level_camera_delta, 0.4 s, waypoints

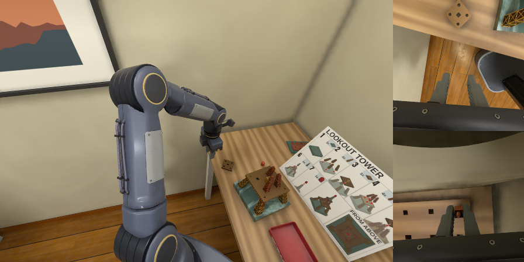R 858 717 -265, 25 96 14, 21 9 -97, 15. L 58 619 483, 0 100 0, 37 0 -93, 30. Base. Camera 801, 0 71 71, 100 0 0

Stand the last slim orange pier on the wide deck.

R500488500500500500485 L500500500
